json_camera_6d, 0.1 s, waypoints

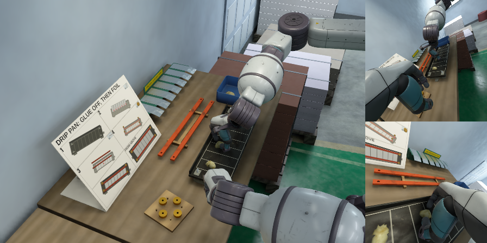R 146 89 1339, 3 79 61, -37 -56 74, 18, tips 24 32 133, 25 85 135, 9 55 93. L 98 230 978, -3 65 76, 20 75 -64, 34, tips 21 -31 153, 30 -85 155, 6 -85 154. Base. Camera 962, 0 -77 -64
{"right": {"position": [0.146, 0.089, 1.339], "rotation": [-0.930, 0.244, -0.274, -0.365, -0.563, 0.741], "gripper": 0.018, "thumb": [0.024, 0.032, 0.133], "index": [0.025, 0.085, 0.135], "middle": [0.009, 0.055, 0.093]}, "left": {"position": [0.098, 0.230, 0.978], "rotation": [0.980, -0.131, 0.149, 0.196, 0.746, -0.636], "gripper": 0.034, "thumb": [0.021, -0.031, 0.153], "index": [0.030, -0.085, 0.155], "middle": [0.006, -0.085, 0.154]}, "base": [0.000, 0.000, 0.000]}

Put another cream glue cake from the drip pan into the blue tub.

{"right": {"position": [0.147, 0.097, 1.348], "rotation": [-0.930, 0.240, -0.278, -0.366, -0.562, 0.742], "gripper": 0.018, "thumb": [0.024, 0.032, 0.133], "index": [0.025, 0.084, 0.136], "middle": [0.009, 0.054, 0.092]}, "left": {"position": [0.099, 0.229, 0.978], "rotation": [0.980, -0.130, 0.149, 0.196, 0.746, -0.636], "gripper": 0.034, "thumb": [0.022, -0.031, 0.153], "index": [0.030, -0.085, 0.155], "middle": [0.006, -0.085, 0.154]}, "base": [0.001, 0.000, 0.001]}
